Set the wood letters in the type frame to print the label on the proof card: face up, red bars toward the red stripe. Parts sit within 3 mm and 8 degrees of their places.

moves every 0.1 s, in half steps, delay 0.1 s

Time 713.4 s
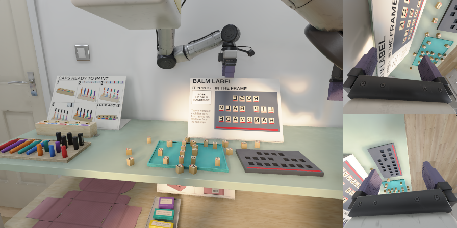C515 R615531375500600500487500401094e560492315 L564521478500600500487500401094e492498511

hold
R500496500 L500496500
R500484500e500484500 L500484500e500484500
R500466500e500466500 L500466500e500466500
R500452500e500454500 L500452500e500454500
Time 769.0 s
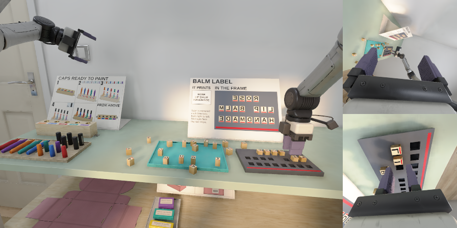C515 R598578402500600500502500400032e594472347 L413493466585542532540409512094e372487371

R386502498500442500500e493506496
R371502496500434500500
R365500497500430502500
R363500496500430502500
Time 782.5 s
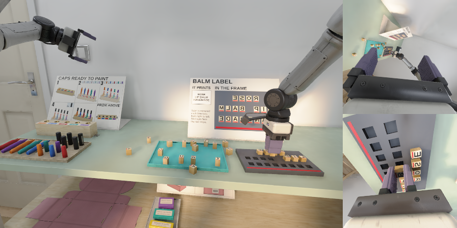C515 R586579404500600500509500600019e603463364 L413493466585542532540409512094e372487371

R498510500498500500500
R498518500
R498522500500498500500
R500520500
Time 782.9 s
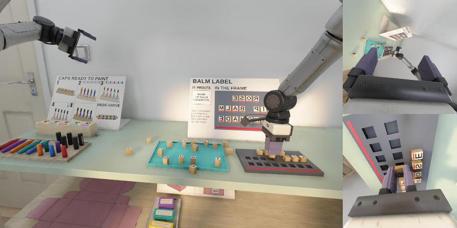C515 R586581404500600499509501600019e602466365 L413493466585542532540409512094e372487371

R500520500
R500518500
hold
hold
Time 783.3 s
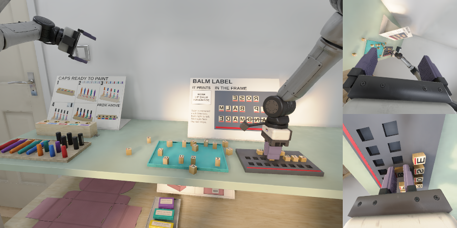C515 R586585404500600500508500600019e600468366 L413493466585542532540409512094e372487371

hold
R500500500500500500510
hold
hold
hold
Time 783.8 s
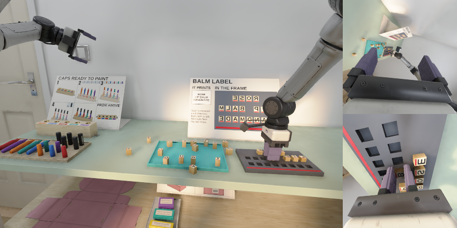C515 R586585404500600500508500600029e600468366 L413493466585542532540409512094e372487371

hold
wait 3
R500478500
R499456502500500500503
R496460507500498500500
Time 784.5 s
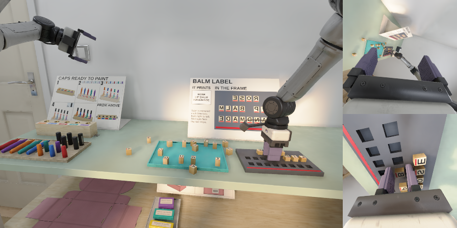C515 R586583404500600500508500600029e602465364 L413493466585542532540409512094e372487371

R484480519500494500500
R464496536500484500500
R447500553500478500500
R432500567500472500500
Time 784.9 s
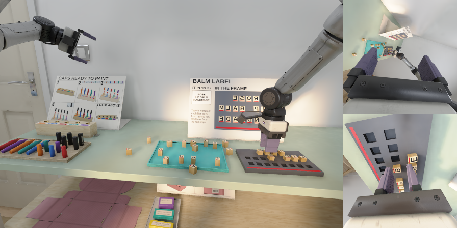C515 R581579409500600500501500600032e601466368 L413493466585542532540409512094e372487371

R424500575500468500500
R421500578500466500500e473528571
R423502577500468500500
R431504571500472500500
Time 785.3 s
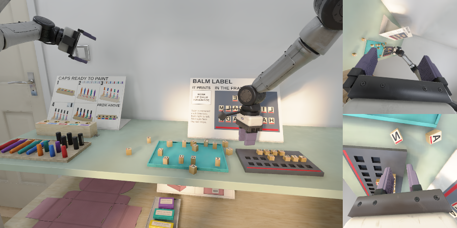C515 R566579424500600500478500598032e596472382 L413493466585542532540409512094e372486371

R441510560500474500500
R457512542500482500500
R474512527500488500500
R488508511
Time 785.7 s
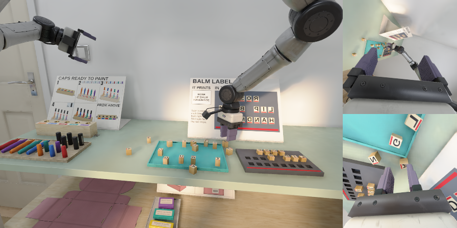C515 R555581436500600500463500593032e590476391 L413493466585542532540409512094e372486371

hold
hold
hold
R500516500
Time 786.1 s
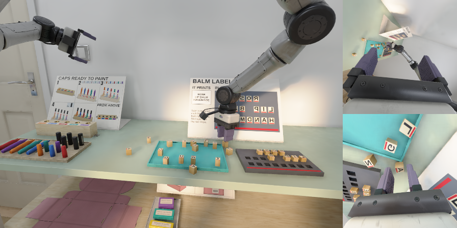C515 R554581437500600500461500592032e589477392 L413493466585542532540409512094e372486371

R500532500500500500477
R498530499
R500516500
R502506500
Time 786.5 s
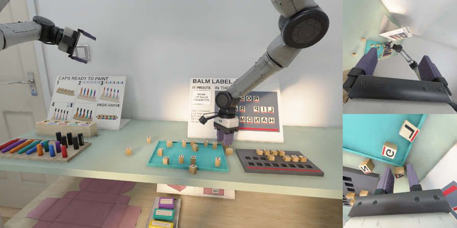C515 R554586437500600500461500592031e586480392 L413493466585542532540409512094e372486371

hold
hold
R500500500500500500490
R500500500500500500491
R500500500500500500491
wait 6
R500478500
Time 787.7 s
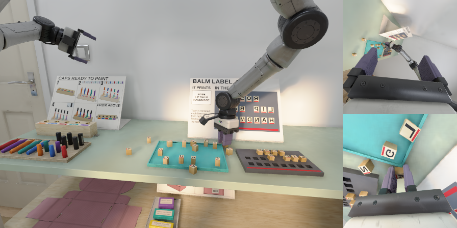C515 R554587437500600500461500592019e586480392 L413493466585542532540409512094e372486371

R501454498
R512448491500504500500
R519456479500510500500
R536470454500520500500
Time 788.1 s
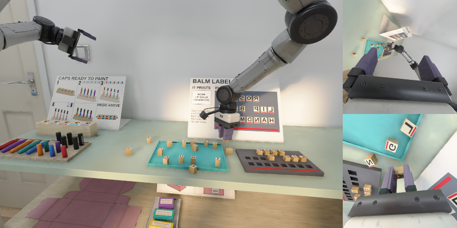C515 R555578435500600500463500593019e592474388 L413493466585542532540409512094e372486371

R553484431500528500500
R568496410500538500500
R574504403500542500500
R571512407500540500500
